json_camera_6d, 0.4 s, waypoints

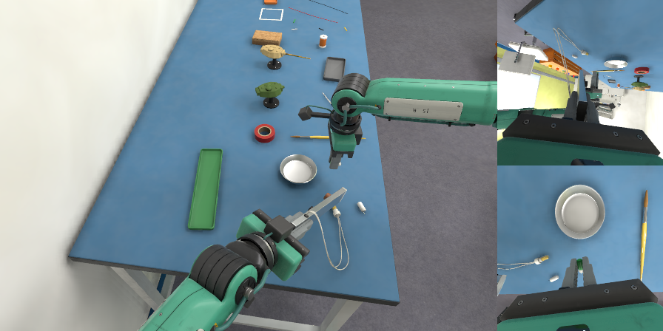R 220 -9 836, 2 67 74, 7 -74 67, 11. L 99 106 601, 64 -24 73, -71 -55 44, 12. Camera 727, -3 -61 -79
{"right": {"position": [0.220, -0.009, 0.836], "rotation": [-0.997, -0.041, 0.060, 0.071, -0.741, 0.667], "gripper": 0.011}, "left": {"position": [0.099, 0.106, 0.601], "rotation": [-0.296, 0.803, 0.517, -0.709, -0.547, 0.444], "gripper": 0.012}}

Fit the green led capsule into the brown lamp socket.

{"right": {"position": [0.163, 0.001, 0.756], "rotation": [-0.886, -0.358, 0.294, 0.435, -0.423, 0.795], "gripper": 0.000}, "left": {"position": [0.098, 0.106, 0.601], "rotation": [-0.294, 0.803, 0.518, -0.710, -0.547, 0.445], "gripper": 0.000}}
